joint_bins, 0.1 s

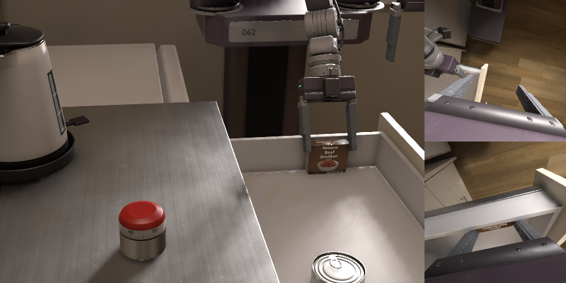R joints -34 50 113 -120 21 152, 488 3 835, 53 -1 -85, 0 100 -1, 87. L joints 1 22 101 0 57 -1, 428 194 1012, 0 0 -100, 0 100 0, 110. Torso joints 663. Camera 1555 -401 1416, -88 13 -46, 13 99 2

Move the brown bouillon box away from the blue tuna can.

128 128 128 128 128 128 255 128 128 128 128 128 128 255 128
